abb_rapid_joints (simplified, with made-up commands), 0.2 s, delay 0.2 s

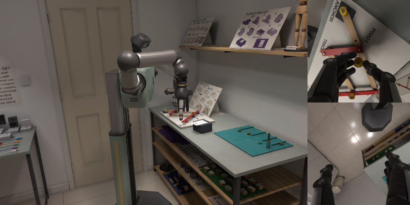R joints 163 60 -142 130 -84 33 55, 379 -346 374, 0 -1 -100, 0 100 -1, 126, tips 0 -75 145, 23 74 147, 0 74 147, -23 74 147. L joints 43 107 -80 90 -55 13 -43, 230 709 103, 0 0 -100, 51 86 0, 21, tips 0 19 145, 23 -14 146, 0 -20 147, -23 -14 146. Torso joints 791. Base. Camera 504 -1627 800, -21 94 -27, 98 20 -5
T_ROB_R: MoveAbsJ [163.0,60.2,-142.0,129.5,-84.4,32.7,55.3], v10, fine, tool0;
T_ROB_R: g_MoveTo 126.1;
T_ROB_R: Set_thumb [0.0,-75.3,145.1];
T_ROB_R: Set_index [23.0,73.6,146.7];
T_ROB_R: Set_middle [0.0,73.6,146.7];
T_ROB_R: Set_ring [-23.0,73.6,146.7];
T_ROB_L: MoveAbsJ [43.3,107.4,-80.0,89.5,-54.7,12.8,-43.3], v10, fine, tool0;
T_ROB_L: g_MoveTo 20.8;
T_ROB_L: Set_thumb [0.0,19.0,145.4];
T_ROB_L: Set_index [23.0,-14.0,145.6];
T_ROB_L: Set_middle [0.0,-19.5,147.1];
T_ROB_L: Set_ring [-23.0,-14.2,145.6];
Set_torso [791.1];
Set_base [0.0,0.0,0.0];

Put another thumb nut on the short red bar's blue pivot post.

T_ROB_L: MoveAbsJ [44.2,107.4,-83.8,87.2,-52.4,14.1,-32.5], v80, fine, tool0;
T_ROB_L: g_MoveTo 5.3;
T_ROB_L: Set_thumb [0.0,14.5,143.9];
T_ROB_L: Set_index [23.0,-13.6,145.5];
T_ROB_L: Set_middle [0.0,-12.7,144.8];
T_ROB_L: Set_ring [-23.0,-14.0,145.5];
Set_base [-0.1,0.1,0.0];
